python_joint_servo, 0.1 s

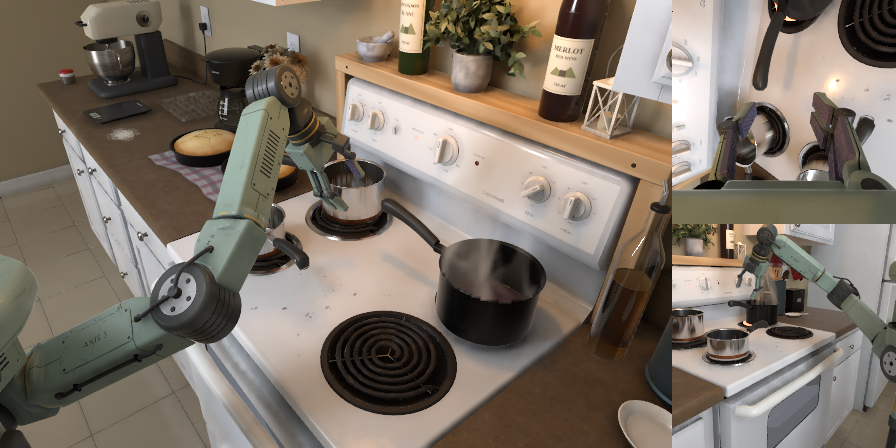R joints 82 112 -61 69 -103 102 108, 663 -481 220, 28 -45 -85, -78 41 -48, 70. Torso joints 569. Camera -185 -584 681, 83 12 -54, 14 -99 -1
arm.servo_j([1.434, 1.963, -1.071, 1.203, -1.792, 1.784, 1.885])
arm.gripper.move(0.070)
torso.move(0.569)

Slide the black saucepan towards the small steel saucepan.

arm.servo_j([1.400, 1.937, -1.086, 1.062, -1.897, 1.737, 1.951])
